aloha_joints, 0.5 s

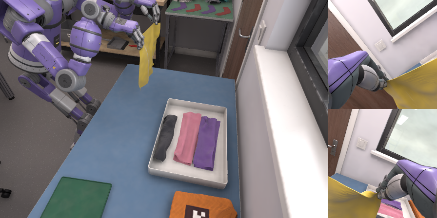R joints 73 21 -24 128 16 -103 45, 548 -109 342, 43 18 -89, 90 -11 41, 0, tips 12 41 125, 22 50 126, 4 51 127, -13 47 122. L joints 80 29 -31 127 21 -101 41, 554 127 347, 43 -1 -90, -90 2 -43, 0, tips 15 -46 123, 23 -53 126, 5 -44 123, -13 -47 122. Torso joints 431. Base. Camera 818 -911 762, -14 71 -69, 98 22 3
[1.388, 0.505, -0.543, 2.208, 0.363, -1.771, 0.723, 0.00, 0.015, -0.046, 0.123, 0.023, -0.053, 0.126, 0.005, -0.044, 0.123, -0.013, -0.047, 0.122, 1.269, 0.367, -0.415, 2.240, 0.277, -1.790, 0.778, 0.00, 0.012, 0.041, 0.125, 0.022, 0.050, 0.126, 0.004, 0.051, 0.127, -0.013, 0.047, 0.122, 0.431, 0.000, 0.000, 0.000]

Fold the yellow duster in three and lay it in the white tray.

[1.387, 0.506, -0.542, 2.210, 0.363, -1.772, 0.724, 0.00, 0.020, -0.081, 0.103, 0.018, -0.028, 0.114, 0.005, -0.035, 0.118, -0.013, -0.048, 0.122, 1.269, 0.366, -0.416, 2.242, 0.277, -1.791, 0.779, 0.00, 0.020, 0.083, 0.101, 0.019, 0.027, 0.113, 0.005, 0.035, 0.118, -0.013, 0.047, 0.122, 0.431, 0.065, -0.081, -0.004]
